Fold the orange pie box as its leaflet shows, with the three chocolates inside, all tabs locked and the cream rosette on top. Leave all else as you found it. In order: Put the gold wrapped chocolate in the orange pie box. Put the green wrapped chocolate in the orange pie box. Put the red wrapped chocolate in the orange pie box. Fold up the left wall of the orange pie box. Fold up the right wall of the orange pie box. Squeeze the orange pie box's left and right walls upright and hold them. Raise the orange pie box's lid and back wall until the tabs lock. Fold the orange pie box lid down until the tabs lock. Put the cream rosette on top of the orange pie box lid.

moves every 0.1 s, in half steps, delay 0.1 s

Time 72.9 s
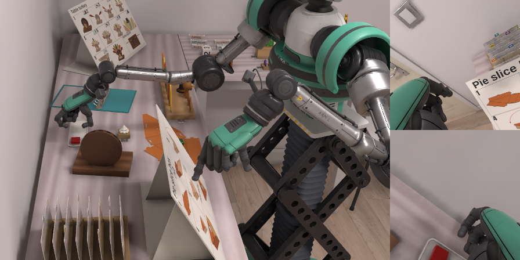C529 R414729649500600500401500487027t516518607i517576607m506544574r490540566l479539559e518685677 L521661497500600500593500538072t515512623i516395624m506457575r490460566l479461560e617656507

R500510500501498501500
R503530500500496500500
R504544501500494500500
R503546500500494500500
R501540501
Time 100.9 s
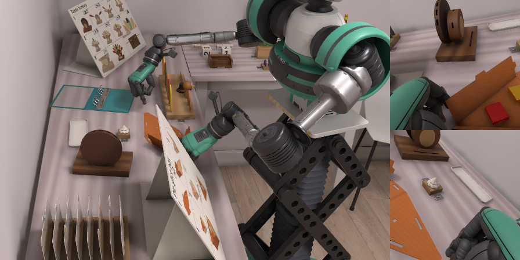C529 R464731709514597482422500437000t521544580i518547624m506534576r491533567l479534561e556670738 L504734628482591536589500545007t516468621i516434624m506456570r490460562l479461555e557671541

Lt499502502i499498501m500500497r500500497l500500498
Lt500503502i500499501m500500497l500500498
Lt500500501i500501500m500500497r499499497l500499498
L503498500t500497500i500503500
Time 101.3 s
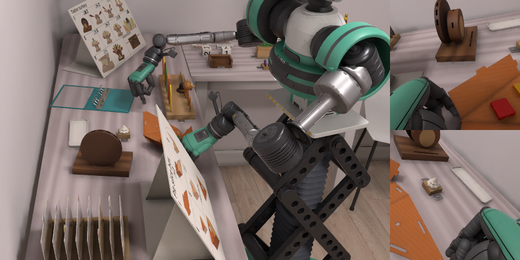C529 R464730708514597482422500437000t521544580i518547624m506534576r491533567l479534561e556670738 L504734628482591536589500545006t515467623i516435624m506456566r491460559l479460553e557671541

Lt500502501i499497501m500500509r500500508l500501507
Lt499500501i499500501
Lr500500507
Lt500498501i500503501
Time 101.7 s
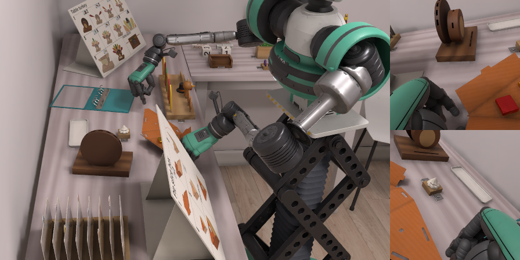C529 R464730708514597482422500437000t521544580i518547624m506534576r491533567l479534561e556670738 L505734628482591536589500545006t515466624i515434625m506457573r490460565l479461559e557671541

Lt500497501i500504501
Lt500497500i500504500
Lt500496500i501507500
Lt500495500i501507500
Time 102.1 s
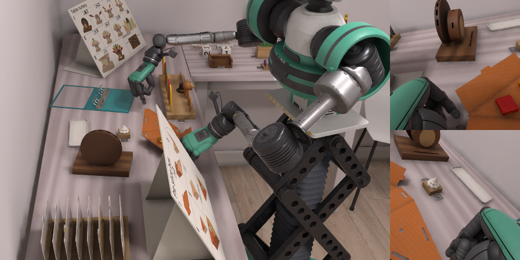C529 R464730708514597482422500437000t521544580i518547624m506534576r491533567l479534561e556670738 L505734628482591536589500545001t515463624i515439626m506457574r490460566l479461560e557671541

Li501506500
Li500505500
R503504497501500499500 L497500497499502499500t500509500i499494500
R507510493506500494500 L492500494496506499500t500515500i499488499
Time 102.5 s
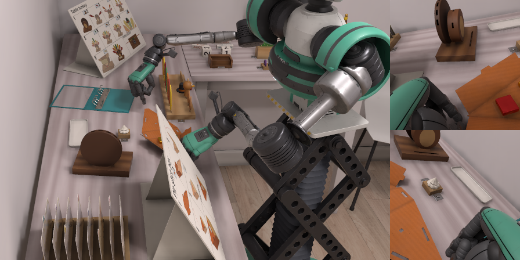C529 R464730708514597482422500437000t521544580i518547624m506534576r491533567l479534561e556670738 L505734628482591536589500545000t515459625i516445626m506457574r490460566l479461560e557671541

R511518489509500489500 L486500489494510497500t500519500i499482499
R514522486510498487500 L482500484494512497500t500519500i499481500
R513520487510498487500 L480500486494512497500t500519500i500481500
R511516489509500489500 L483498489494510497500t500519500i500482500
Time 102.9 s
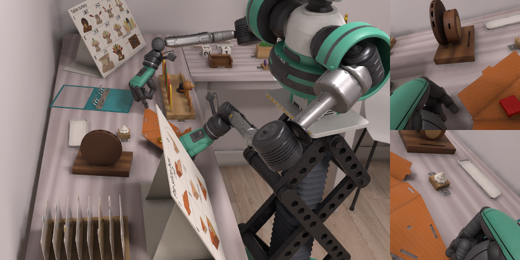C529 R467734706521597488423509436000t521544580i518547624m506534576r491533567l479534561e555669738 L502734626486593534592500539024t515480625i515426626m506456575r490460566l479461560e557669540

R507510493 L492498494t500519500i500482500
L497498497t500519500i500483500
Lt500517498i500483498
hold
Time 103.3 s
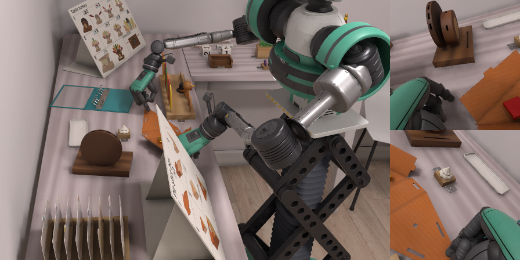C529 R468736705525596491424514437000t521544580i518547624m506534576r491533567l479534561e553668738 L500734625488594532593500536060t515504625i515402626m506456575r490460566l479461560e556667539

hold
hold
R500500500
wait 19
L499500501
R501506499 L497500511501502501500
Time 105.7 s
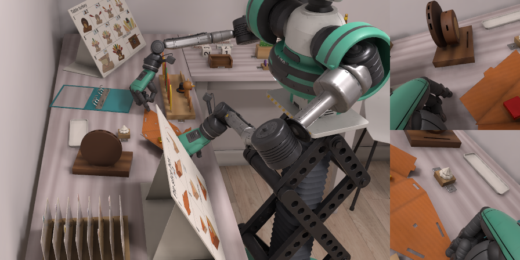C529 R468736705525597491423513437000t521544580i518547624m506534576r491533567l479534561e553668738 L500734625488594532593500536071t515512623i515395624m506456575r490460566l479461560e556667539

R501512499 L493498524504502501500
R500516500 L488498534506500503500e488504523
R500514500 L486498539508500503500e487504527
R500510500501498499500 L488498537
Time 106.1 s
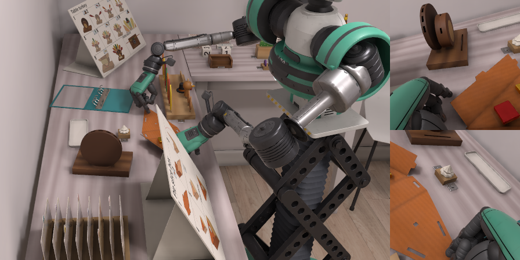C529 R468738705525596491423513437000t521544580i518547624m506534576r491533567l479534561e553669738 L499734630487593535594500535071t515512623i515395624m506456575r490460566l479461560e555668542

L490498527506500503500
hold
L499500504
hold
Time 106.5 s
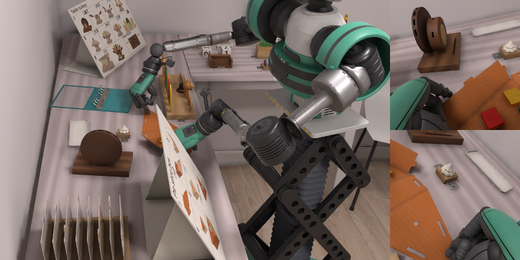C529 R468739705525596492424514436000t521544580i518546624m506534576r491533567l479534561e553669737 L497733634486591538594500535071t515512623i515395624m506456575r490460566l479461560e553669545

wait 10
R501504501 Lt500492501i500504501
Lt500491501i500505501
R501506501 Lt500492501i500505501
Lt500497501
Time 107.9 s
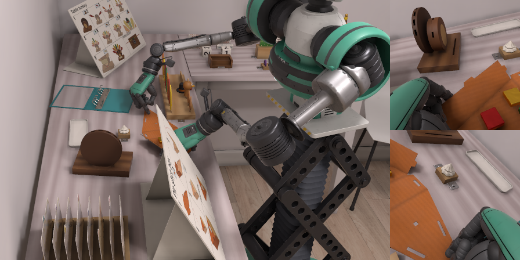C529 R468739705525596492424514436000t521544580i518545624m506534576r491533567l479534561e553669737 L497733634485591538594500535061t515505624i515402626m506456575r490460566l479461560e553669546

Lt500493502i500503501m500500498r500500498l500499499
Lm500500497r500500497l500499498
Lm500500497l501500497
Lt500497500i500502500m500500497r500500497l501500497
